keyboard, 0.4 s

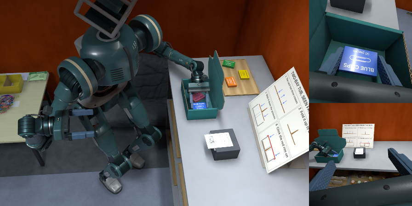R -228 817 647, 98 11 18, 20 -18 -96, 110. L 233 1133 1007, 6 59 -81, -100 0 -8, 69. Base. Camera 1972, 0 74 67, 100 0 0

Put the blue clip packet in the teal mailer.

L> a1 f12 z11
